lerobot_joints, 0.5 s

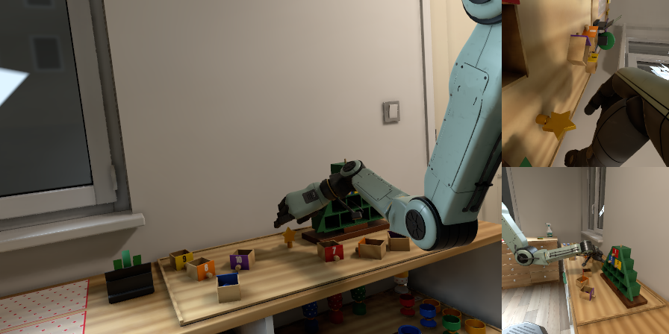R joints 72 21 83 55 -71 -127, 440 -574 91, 46 -67 -58, 83 55 3, 42, tips 20 14 149, 20 98 150, 8 52 90, -13 49 80. Torso joints 618. Base. Camera 372 508 391, 16 -98 -10, -98 -15 -10
{"j1.pos": 72.5, "j2.pos": 21.2, "j3.pos": 83.4, "j4.pos": 54.7, "j5.pos": -70.8, "j6.pos": -126.9, "grip.pos": 36, "thumb_x.pos": 19.7, "thumb_y.pos": 14.3, "thumb_z.pos": 148.5, "index_x.pos": 19.6, "index_y.pos": 97.9, "index_z.pos": 149.7, "middle_x.pos": 7.5, "middle_y.pos": 52.4, "middle_z.pos": 89.5, "ring_x.pos": -13.2, "ring_y.pos": 48.7, "ring_z.pos": 79.6, "t1.pos": 617.9, "forward.pos": 0.0, "left.pos": 0.0, "turn_left.pos": 0.0}

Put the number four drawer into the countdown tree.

{"j1.pos": 71.2, "j2.pos": 15.5, "j3.pos": 94.6, "j4.pos": 47.2, "j5.pos": -64.0, "j6.pos": -112.2, "grip.pos": 23, "thumb_x.pos": 19.7, "thumb_y.pos": 26.0, "thumb_z.pos": 148.5, "index_x.pos": 19.6, "index_y.pos": 85.9, "index_z.pos": 149.7, "middle_x.pos": 7.6, "middle_y.pos": 52.4, "middle_z.pos": 89.6, "ring_x.pos": -13.3, "ring_y.pos": 48.7, "ring_z.pos": 79.2, "t1.pos": 617.9, "forward.pos": 0.0, "left.pos": 0.0, "turn_left.pos": 0.0}
